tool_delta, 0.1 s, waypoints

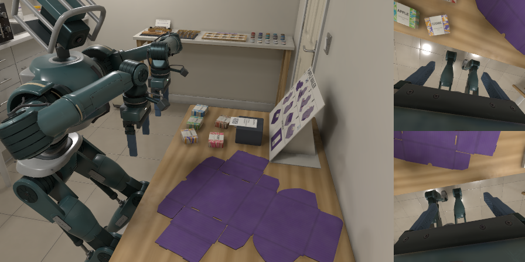R -160 483 776, 0 100 0, -15 0 -99, 110. L -124 505 1063, 0 100 0, -15 0 -99, 110. Base. Camera 706, 1 50 87, 100 -1 0

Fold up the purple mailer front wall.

R500500500 L499500500 B522508466
